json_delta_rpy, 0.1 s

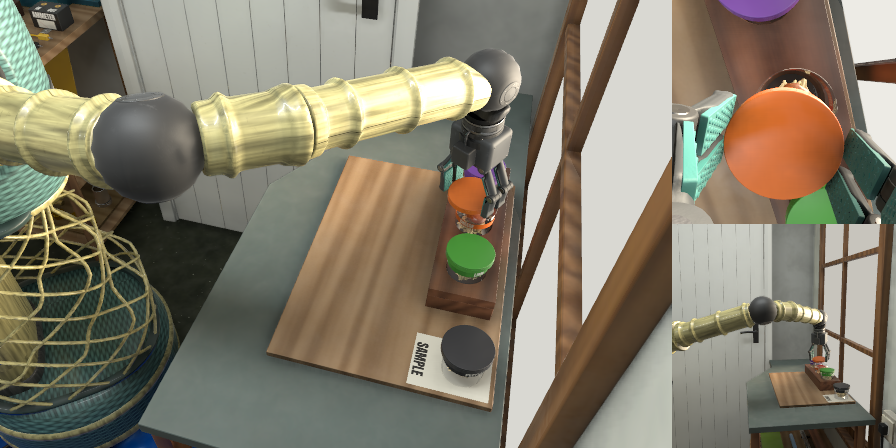R 824 -590 949, 10 4 -99, 31 -95 -1, 78. Camera 301 -1176 1631, 29 64 -71, 91 -41 1

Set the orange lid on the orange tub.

{"arm": {"position": {"x": 0.3, "y": -1.1, "z": -0.5}, "grip": 0.64}}
